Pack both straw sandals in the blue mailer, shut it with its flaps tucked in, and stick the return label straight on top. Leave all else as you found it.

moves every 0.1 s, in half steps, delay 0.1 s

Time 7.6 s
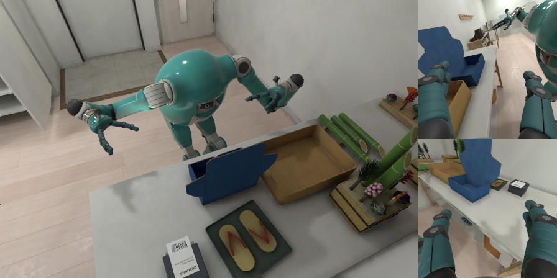C550 R411675403583528452454487412126t500425646i512574647m488574647e369714481 L554676456416514448454532583126t500575645i512426647m488426647e594734519

hold
R500496500 L500496500
R500484500e503498486 L500484500e505482506
R499470501e505492476 L499468501e505464512
R500456500499500499500e504480475 L499454501499500499500e505452509
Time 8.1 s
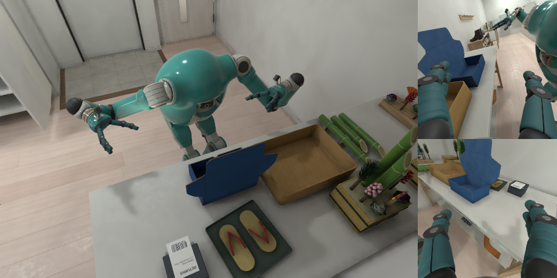C550 R411672403583528452454487412126t500425646i512574647m488574647e369713479 L554672456416514448454532583126t500575645i512426647m488426647e595730520

R500446500e498470474 L500446500e508446503
R500448500e498466477 L500448500e508446503
R500456500e499468484 L500454500e503452506
R500458500e502468487 L500458500e498456507
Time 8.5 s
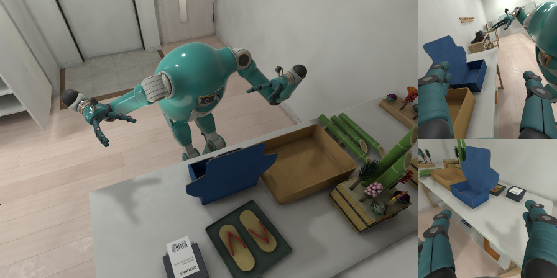C550 R411661403584527452454486412126t500425646i512574647m488574647e369707474 L554661456416515448454533583126t500575645i512426647m488426647e597719521

R499458501e502468487 L500458500e495456507
R499458501e502468487 L500456500499500499500e495454507
R500458500e502466487 L499456501e495452510
R503456500e502466487 L500458500e495452513
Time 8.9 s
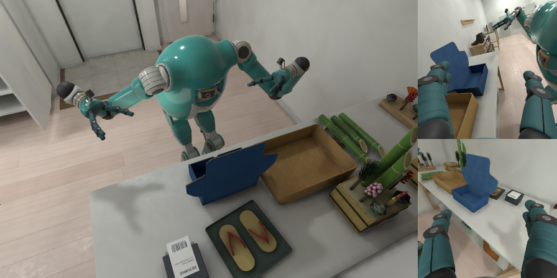C550 R411652403584527452454486412126t500425646i512574647m488574647e369699471 L554652456416515448454534582126t500575645i512426647m488426647e596708522

R503458500e503468486 L500460500e492452515
R500466500e506470489 L501468499501500501500e487456518
R500478497e509478492 L501480499e482464522
R502494496501500501500e507490493 L501496499501500501500e488482519
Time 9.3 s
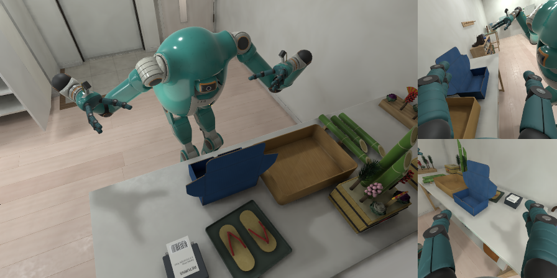C550 R411644403584527452454486412126t500425646i512574647m488574647e370693469 L554645456416514448454533583126t500575645i512426647m488426647e593699526

Re503498494 L501504499
hold
hold
hold
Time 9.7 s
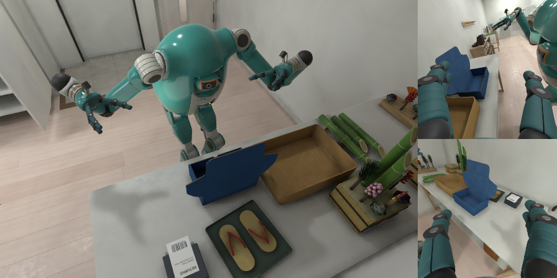C550 R411645403583528452454487412126t500425646i512574647m488574647e371693468 L554645456416514448454532583126t500575645i512426647m488426647e593699527

hold
B500498501
B501494504
B502490507
B503486509
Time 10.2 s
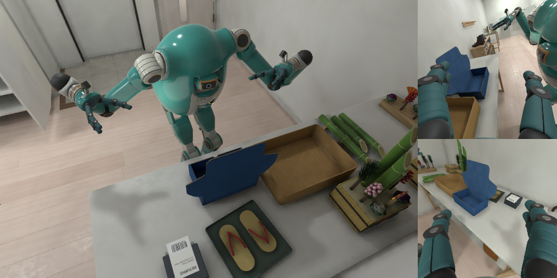C550 R411644402584528453455486412126t500425646i512574647m488574647e370693467 L554645456416514447454532582126t500575645i512426647m488426647e592698527

B503481511
B503477514
R497500500 B504474517
B505471519
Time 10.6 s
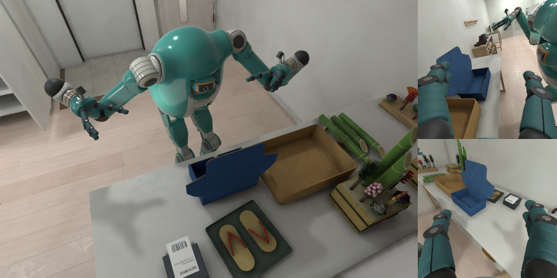C550 R409644393585528456458487410126t500425646i512574647m488574647e365693455 L550645452418514444450532581126t500575645i512426647m488426647e584698525

B506468520
B506466522
B507465523
B507463524
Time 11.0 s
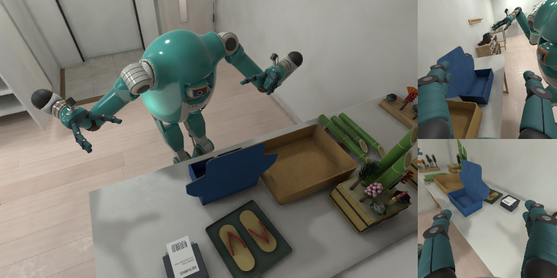C550 R407644379588528461464487408126t500425646i512574647m488574647e359693437 L543645447422514439445532577126t500575645i512426647m488426647e573698521

B507462524
B507462525
B507462525
B506463524
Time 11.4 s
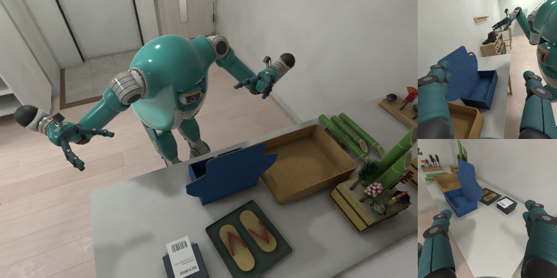C550 R406645362591528468471487405126t500425646i512574647m488574647e354693416 L537645440427514433440532573126t500575645i512426647m488426647e561698516

B506464523
B506466522
B506468520
B505471518
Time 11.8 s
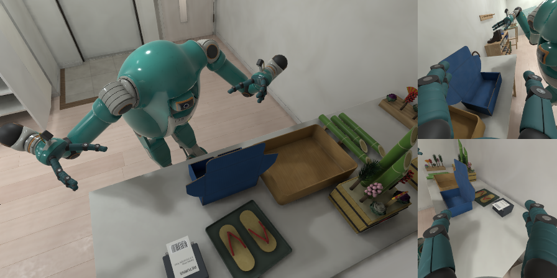C550 R406645346593528474477487404126t500425646i512574647m488574647e350693398 L531645433431514429435532569126t500575645i512426647m488426647e550698511

B504474517
B504477515
B503481512
B503485510
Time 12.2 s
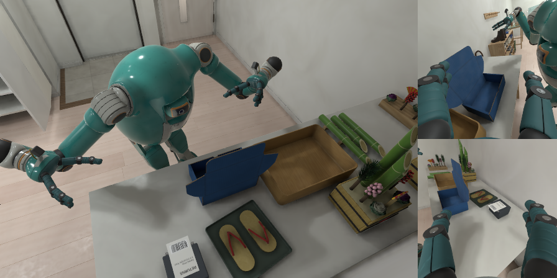C550 R406644335594528479482487403126t500425646i512574647m488574647e348693385 L527645428435514425432532566126t500575645i512426647m488426647e543698507

B502489507
B501494504
hold
hold
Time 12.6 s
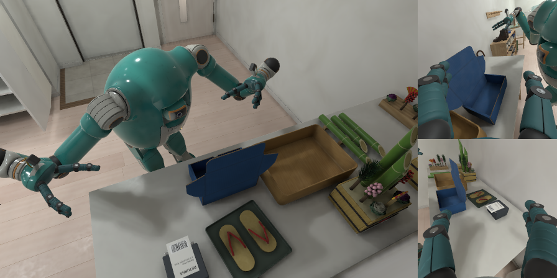C550 R407645331594528481484487402126t500425646i512574647m488574647e348693381 L526645426436514424431532564126t500575645i512426647m488426647e541698506

hold
hold
hold
R528516469504504504500t500506500i500494500m500494500
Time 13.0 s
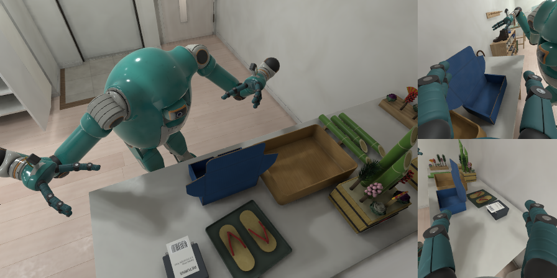C550 R407644332594528480484487402126t500425646i512574647m488574647e348693381 L526645426436514424431532564126t500575645i512426647m488426647e541698506

R559532440507508510500t500512500i500488500m500488500
R574538426508510512500t500511500i500489500m500489500
R575538428508512512500t500509499i500490499m500490499
R576538432509514513500t500507500i500489500m500489500
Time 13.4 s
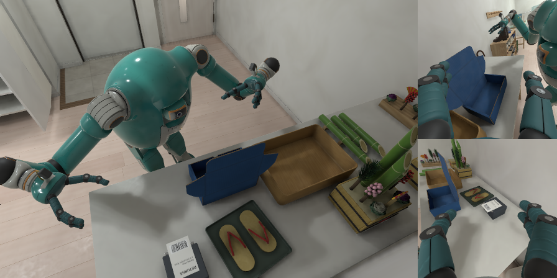C550 R419651319591535477479490403107t500437646i512562647m488562647e351691373 L526645426436514424431532564126t500575645i512426647m488426647e541698506

R579538435509516513500t500506500i500489500m500489500
R583538440509516513500t500506500i500489500m500489500
R587536444511516515500t500507500i500496500m500496500
R591536451512516516500t500507500i500496500m500496500
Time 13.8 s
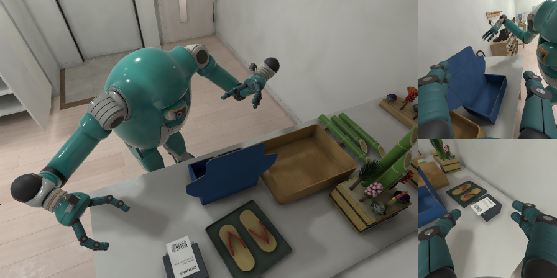C550 R433658307585544472471495404089t500444646i512550647m488550647e353688364 L526645426436514424431532564126t500575645i512426647m488426647e541698506

R594536460512518519500t500501500
R599536468512520519500t500510500i500487499m500487499
R603536478515520519500t500503500i500499500m500499500
R605536490516520520500t500506500i500497500m500497500e563438420
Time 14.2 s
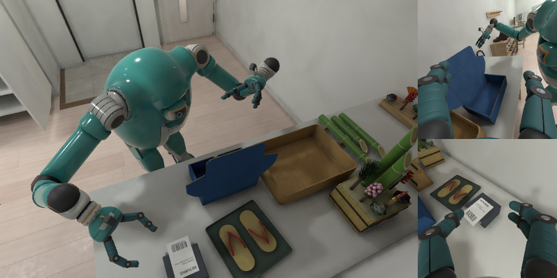C550 R456667297573559466458500409071t500453646i512541646m488541646e362675346 L526645426436514424431532564126t500575645i512426647m488426647e541698506

R605534498515520522500t500499499i500505500m500505500e575434422
R600532511515520522500e582436430
R591530519515522519500t500498500e590448441
R587532526515522519500e607468450
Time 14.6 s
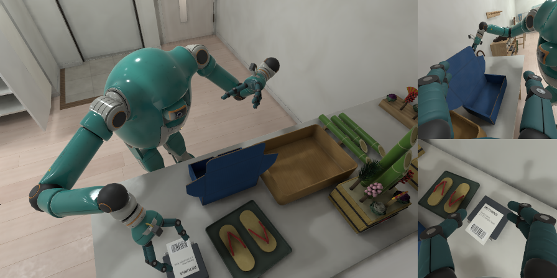C550 R477675298558573464445502416074t500453645i512545647m488545647e379662331 L526645426436514424431532564126t500575645i512426647m488426647e541698506

R588530533515520522500e623490459
R589536537516520523500e636510473
R592538543518522522500e643520487
R589546546516522523500
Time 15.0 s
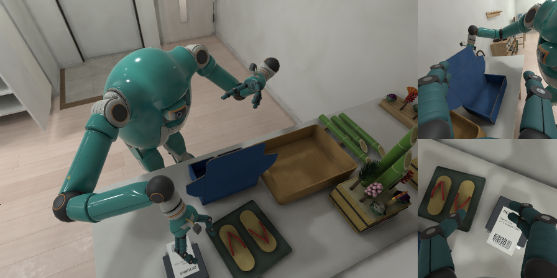C550 R496682304539585466432502427076t500453646i512545646m488545646e408663324 L526645426436514424431532564126t500575645i512426647m488426647e541698506

R583552546516522523500
R579560538516522523500
R575572531516522523500e615508530
R556560522513518518500e581496523
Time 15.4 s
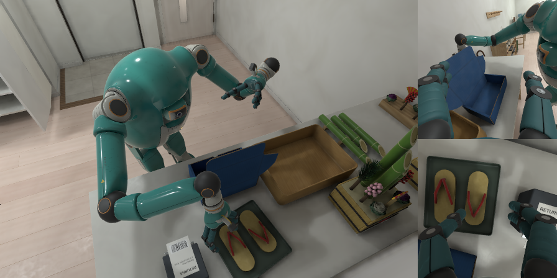C550 R513695313518595473421498439076t500453646i512545646m488545646e435666329 L526645426436514424431532564126t500575645i512426647m488426647e541698506

R526530511e536494510
hold
hold
R499500499500500500500
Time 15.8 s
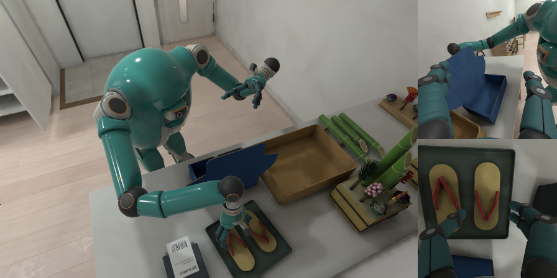C550 R518701315511597477417496444076t500452646i512545646m488545646e440665330 L526645426436514424431532564126t500575645i512426647m488426647e541698506

hold
hold
Re496488496
Re492468488
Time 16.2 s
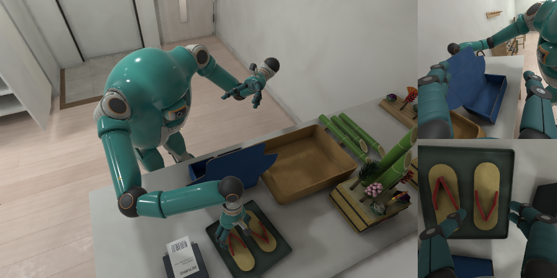C550 R518701315511597477417496444076t500452646i512545646m488545646e439664330 L526645426436514424431532564126t500575645i512426647m488426647e541698506

Re489454483
Re491450484
Re492448486
R500498500e495446488
